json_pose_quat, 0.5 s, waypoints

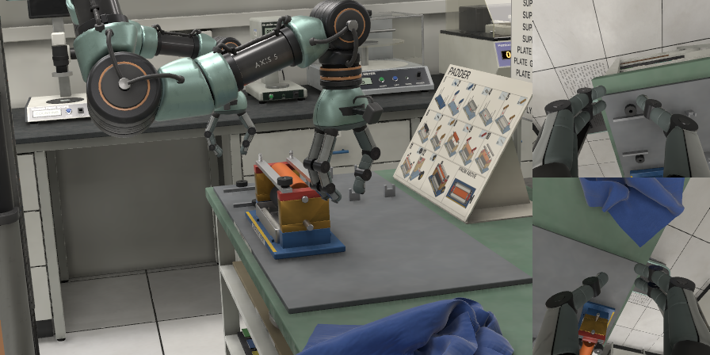R 420 -341 1015, 0 0 -100, -93 -36 0, 36, tips 0 -27 145, 12 26 147, -12 26 147. L 415 525 913, 0 0 -100, 97 -26 0, 42, tips 0 30 146, 12 -29 147, -12 -29 147. Base. Camera 35 -1541 1332, 21 95 -23, 97 -23 -5
{"right": {"position": [0.420, -0.341, 1.015], "rotation": [0.001, 0.826, -0.564, 0.001], "gripper": 0.036, "thumb": [0.000, -0.027, 0.145], "index": [0.012, 0.026, 0.147], "middle": [-0.012, 0.026, 0.147]}, "left": {"position": [0.415, 0.525, 0.913], "rotation": [0.000, 0.794, 0.607, 0.001], "gripper": 0.042, "thumb": [0.000, 0.030, 0.146], "index": [0.012, -0.029, 0.147], "middle": [-0.012, -0.029, 0.147]}, "base": [0.000, 0.000, 0.000]}

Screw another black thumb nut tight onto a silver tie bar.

{"right": {"position": [0.421, -0.339, 1.016], "rotation": [0.002, 0.826, -0.564, 0.001], "thumb": [0.000, -0.026, 0.145]}, "left": {"position": [0.415, 0.525, 0.912], "rotation": [0.001, 0.794, 0.607, 0.000], "index": [0.012, -0.028, 0.147]}, "base": [-0.006, -0.052, -0.030]}
